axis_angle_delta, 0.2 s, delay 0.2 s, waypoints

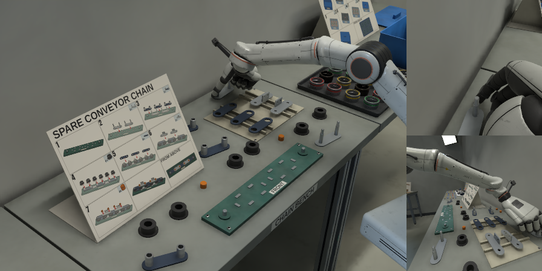R 903 161 29, 47 19 -86, 38 -93 0, 72, tips 22 3 177, 21 130 178, 9 62 106, -14 57 94, -30 55 85. Base. Camera -556 1233 968, 70 -47 -54, -54 -84 3

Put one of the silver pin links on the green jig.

position: 0.0 0.0 -0.3; rotation: 0.15 -0.10 0.98 0.5; gripper: 6.3; thumb: 0.0 0.7 -0.1; index: 0.0 -1.0 0.0; middle: 0.0 0.0 0.0; ring: 0.0 0.0 0.0; little: 0.0 0.0 0.0
base: 0.0 -0.1 0.0
